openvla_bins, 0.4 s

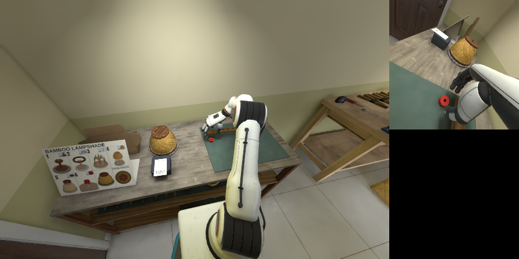R 135 37 1006, -1 71 70, -100 5 -6, 53, tips 21 29 177, 33 104 178, 9 103 178, -14 57 94, -30 55 84. Base. Camera 823, 0 -71 -71

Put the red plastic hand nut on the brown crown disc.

126 142 139 129 128 128 100 128 128 128 128 128 128 128 128 128 128 128 128 128 128 128 128 128 128
